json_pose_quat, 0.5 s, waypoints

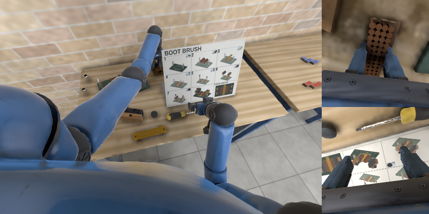R 469 -70 93, 60 22 -77, -35 94 0, 94. L 733 245 27, 0 0 -100, -66 75 0, 34. Base. Head 17 59. Camera 95 19 635, 49 15 -86, 29 -96 0
{"right": {"position": [0.469, -0.070, 0.093], "rotation": [0.335, -0.167, 0.925, 0.059], "gripper": 0.094}, "left": {"position": [0.733, 0.245, 0.027], "rotation": [0.000, 0.352, -0.936, -0.001], "gripper": 0.034}, "base": [0.000, 0.000, 0.000], "head": [0.292, 1.036]}

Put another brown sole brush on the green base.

{"left": {"position": [0.725, 0.290, 0.144], "rotation": [-0.212, 0.183, -0.960, 0.003], "gripper": 0.025}}
